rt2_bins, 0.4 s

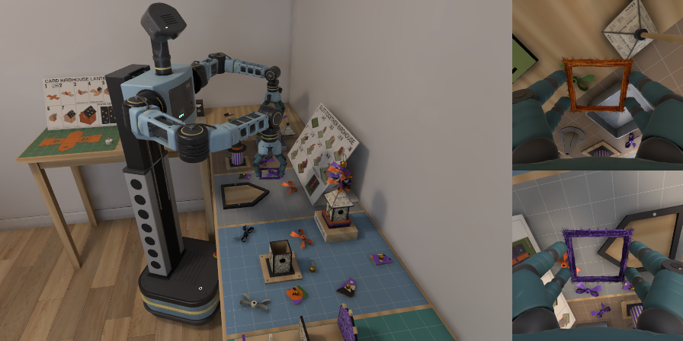R 492 -100 990, 1 0 -100, -97 -24 -1, 70, tips 19 -43 131, 19 43 131, -19 43 131, -19 -43 131. L 372 501 973, 1 1 -100, 95 -31 0, 70, tips 19 43 131, 19 -43 131, -19 -43 131, -19 43 131. Base. Camera 724 -1136 1636, -23 82 -52, 97 26 -1

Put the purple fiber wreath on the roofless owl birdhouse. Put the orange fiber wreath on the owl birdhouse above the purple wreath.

0 128 128 128 128 128 128 129 128 128 128 128 128 128 128 128 128 128 128 128 151 109 138 128 128 137 129 128 128 128 128 128 128 128 128 128 128 128 128 128 128 128
